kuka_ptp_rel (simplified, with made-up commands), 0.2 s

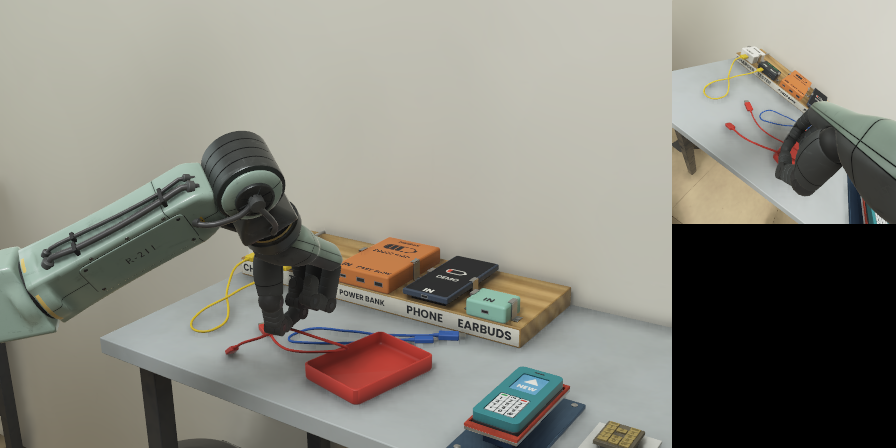R joints 21 3 112 29 -92 -40, 525 -45 79, -5 6 -100, 88 48 -2, 0, tips 22 51 130, 25 65 131, 8 54 76, -14 52 67. Torso joints 688. Base. Camera 80 -916 543, 48 81 -32, 85 -52 -3

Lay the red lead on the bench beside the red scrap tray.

PTP_REL {A1 -0.17, A2 -2.27, A3 -1.13, A4 0.10, A5 3.16, A6 -1.20}
GRIP(0.5)
